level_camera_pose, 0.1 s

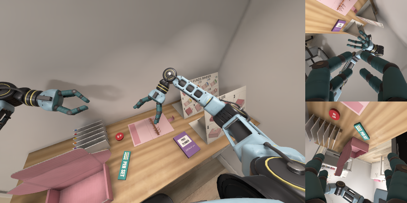R -30 402 343, -53 71 -47, 80 21 -57, 112, tips 19 -66 131, 19 66 131, -19 66 131, -19 -66 131. L -285 297 305, 91 36 18, 8 -59 80, 14, tips 19 15 131, 19 -15 131, -19 -15 131, -19 15 131. Base. Camera 1484, 0 68 73, 100 0 0
R493601336447571453580521443112t500500500i500500500m500500500r500500500 L429574326591536518508441580014t500500500i500500500m500500500r500500500 B500500500

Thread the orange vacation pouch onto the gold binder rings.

R489601337450570450574504432112t500501501 L427578329584549522504454589014
